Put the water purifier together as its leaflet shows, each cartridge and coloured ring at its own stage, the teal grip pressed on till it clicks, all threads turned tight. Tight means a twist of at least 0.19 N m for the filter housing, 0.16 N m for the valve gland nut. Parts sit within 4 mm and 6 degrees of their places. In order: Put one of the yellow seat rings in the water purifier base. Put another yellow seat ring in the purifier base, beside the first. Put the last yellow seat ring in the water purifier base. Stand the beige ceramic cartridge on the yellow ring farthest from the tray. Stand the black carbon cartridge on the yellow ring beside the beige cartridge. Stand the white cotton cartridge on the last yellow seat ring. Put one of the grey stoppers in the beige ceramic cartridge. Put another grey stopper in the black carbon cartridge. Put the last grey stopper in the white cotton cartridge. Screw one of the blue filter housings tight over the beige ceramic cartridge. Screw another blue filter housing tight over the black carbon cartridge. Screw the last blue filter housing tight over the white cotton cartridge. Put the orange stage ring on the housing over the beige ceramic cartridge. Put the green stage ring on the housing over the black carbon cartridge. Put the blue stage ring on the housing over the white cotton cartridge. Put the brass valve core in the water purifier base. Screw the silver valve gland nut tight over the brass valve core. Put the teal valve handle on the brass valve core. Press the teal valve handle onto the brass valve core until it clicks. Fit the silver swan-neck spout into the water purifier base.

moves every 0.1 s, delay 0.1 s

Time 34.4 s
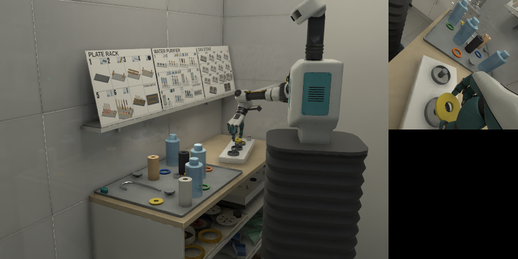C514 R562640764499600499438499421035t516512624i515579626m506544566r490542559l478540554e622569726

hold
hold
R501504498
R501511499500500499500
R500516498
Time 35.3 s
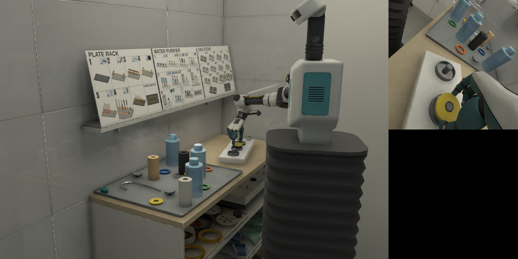C514 R562648764500600499438499421035t516512624i515579626m506544566r490542559l478540554e617577723

hold
R501498498
hold
hold
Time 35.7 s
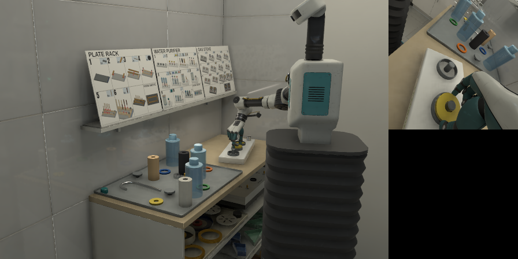C514 R562650764500600499438499421035t516512624i515579626m506544566r490542559l478540554e617577723

Rt500503500i500496500
Rt499500500i500499500
Rt500498500i500502500
Rt500496500i500504500
Rt500493500i500509500m500500502r500500502l500500501
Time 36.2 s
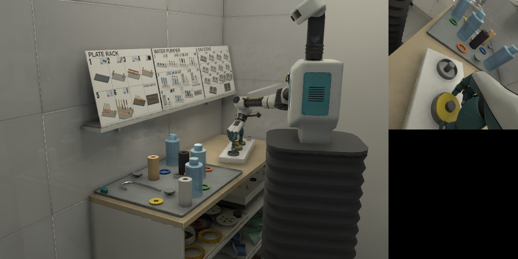C514 R562650764500600499438499421037t515510624i515580626m506544566r490542559l478540554e617577723

Rt500495500m500499505l500499503
Rt500498500i500505500m500500505l500499504
Rt500501500i500501500m500499505r500500502l500499504
R500491498m500500504l501499502
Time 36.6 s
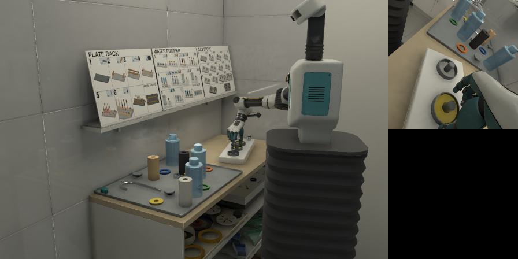C514 R562650764500600499438499421046t515505624i515588626m506544571r490542561l478539557e617577723

R500478498r499500502l501500502
R492467494r499500502
R477464486500501500500
R464468476500502500500r500500502
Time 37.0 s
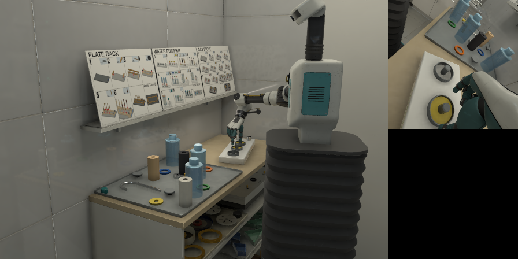C514 R560641763500600499438500421045t515506624i515588626m506544574r490542563l479539559e621571725

R458474468500504500500
R460477462500507501500
R465477458500509501500r500499501
R473477459500510501500
